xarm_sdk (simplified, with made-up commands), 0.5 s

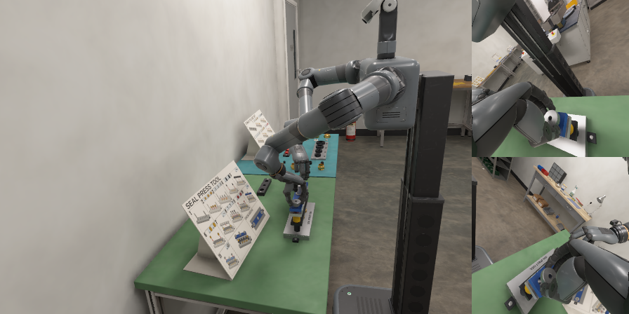R 364 48 169, 0 0 -100, -30 95 0, 27, tips 17 24 123, 25 68 124, 6 68 124, -14 43 56. L 377 261 153, -1 -2 -100, 80 60 -2, 27, tips 17 -25 123, 26 -69 124, 6 -69 123, -14 -42 56. Base. Camera 262 1330 721, 28 -90 -33, -96 -27 -10
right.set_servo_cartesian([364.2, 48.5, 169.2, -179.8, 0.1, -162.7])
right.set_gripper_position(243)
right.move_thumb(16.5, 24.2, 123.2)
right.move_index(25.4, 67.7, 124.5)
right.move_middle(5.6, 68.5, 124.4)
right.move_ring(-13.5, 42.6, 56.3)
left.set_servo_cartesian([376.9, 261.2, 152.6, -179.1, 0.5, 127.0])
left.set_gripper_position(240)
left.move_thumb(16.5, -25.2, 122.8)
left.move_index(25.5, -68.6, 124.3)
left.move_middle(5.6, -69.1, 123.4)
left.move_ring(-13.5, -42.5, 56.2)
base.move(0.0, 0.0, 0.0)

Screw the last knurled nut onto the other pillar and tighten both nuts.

right.set_servo_cartesian([364.2, 48.5, 163.3, -179.5, -0.8, -162.7])
right.set_gripper_position(112)
right.move_thumb(18.2, 40.2, 119.2)
right.move_index(24.4, 59.2, 122.3)
right.move_middle(5.6, 60.0, 121.5)
right.move_ring(-13.4, 42.5, 56.5)
left.set_servo_cartesian([374.6, 260.0, 151.4, -178.8, 0.5, 127.0])
left.set_gripper_position(106)
left.move_thumb(18.5, -47.9, 115.9)
left.move_index(25.5, -59.5, 122.2)
left.move_middle(5.6, -61.0, 120.4)
left.move_ring(-13.4, -42.5, 56.1)
